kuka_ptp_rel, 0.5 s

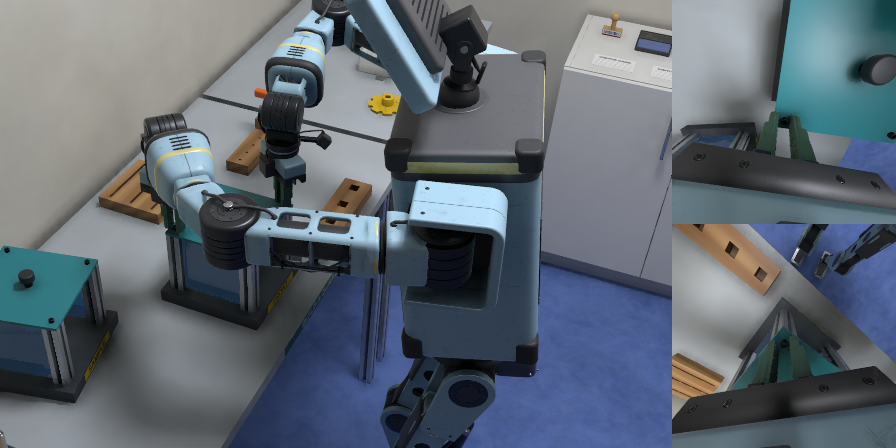R joints 110 31 -104 121 95 -78 -131, 343 -97 190, 0 0 -100, -64 77 0, 17. L joints 96 8 -88 65 87 -91 132, 532 26 190, 0 0 -100, -96 27 0, 17. Torso joints 514. Base. Camera -10 1374 1325, 13 -77 -62, -98 -19 3

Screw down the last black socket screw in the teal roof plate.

R: PTP_REL {A1 -1.25, A2 0.16, A3 0.83, A4 -0.02, A5 -0.63, A6 -0.71, A7 -30.76}
L: PTP_REL {A1 -0.59, A2 -0.26, A3 0.31, A4 -0.54, A5 -0.38, A6 -0.30, A7 30.53}
SET_torso({t1 1.1})
